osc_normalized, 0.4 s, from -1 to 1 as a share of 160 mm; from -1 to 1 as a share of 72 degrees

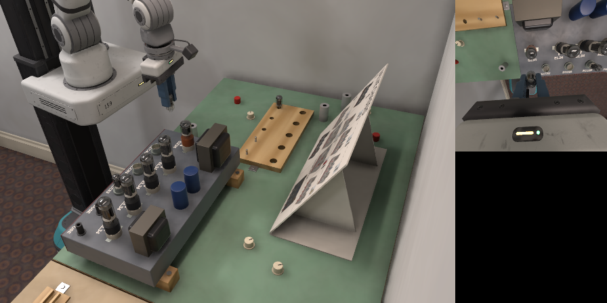R 466 -78 230, 1 1 -100, 15 -99 -1, 19. Base. Camera 1132 -745 795, -47 63 -62, 83 56 -6

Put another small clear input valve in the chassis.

[-0.048, -0.586, -0.105, 0.000, 0.000, 0.000, 1.00, 0.000, 0.000, 0.000]
